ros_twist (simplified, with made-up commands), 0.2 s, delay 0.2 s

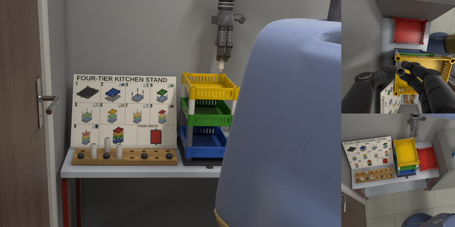R 793 -286 372, -5 3 -100, -91 40 6, 6, tips 0 -14 175, 15 17 178, -15 13 177. Camera -477 666 641, 82 -47 -31, -48 -87 5

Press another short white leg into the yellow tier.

twist: {linear: {x: -0.003, y: -0.015, z: -0.005}, angular: {x: 0.00, y: 0.00, z: 0.00}}
gripper: {position: 0.000}
thumb: {thumb_x: 0.000, thumb_y: 0.000, thumb_z: 0.000}
index: {index_x: 0.000, index_y: 0.000, index_z: 0.000}
middle: {middle_x: 0.000, middle_y: 0.000, middle_z: 0.000}
